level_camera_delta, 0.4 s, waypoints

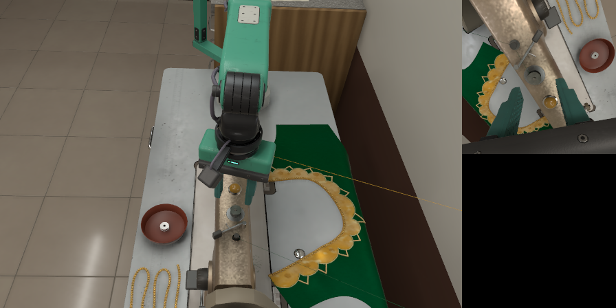R 29 558 421, 0 100 0, -97 0 25, 43. Camera 832, 3 74 68, 100 -4 0

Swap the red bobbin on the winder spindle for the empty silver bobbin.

R469457520500500500505
